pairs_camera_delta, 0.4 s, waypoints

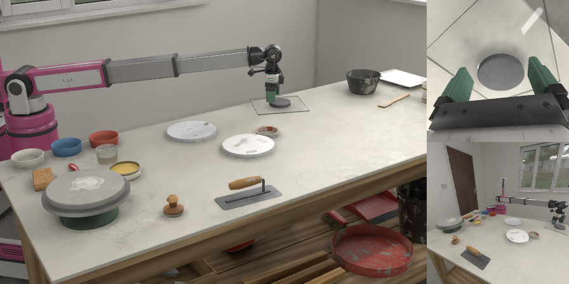R 258 -202 2418, 4 92 39, 27 -39 88, 94. Camera 822, -4 -92 -39

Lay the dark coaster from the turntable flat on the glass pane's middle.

position x=-3 y=-63 z=-27 rotation rx=+0.2 ry=-0.1 rz=+0.1
